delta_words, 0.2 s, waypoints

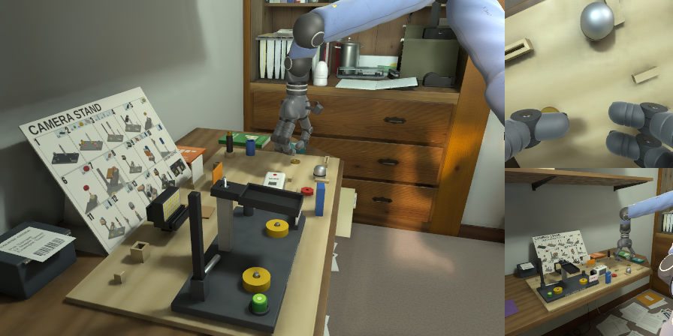R 128 389 1059, 0 100 -1, -66 -1 -75, 34, tips 0 -29 159, 15 27 160, -15 27 160. Base. Camera 461, 0 39 92, 100 0 0

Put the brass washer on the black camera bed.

R right 12 down 19 away 38 cw 2 open 1t500500500i500500500m500500501 B500500500
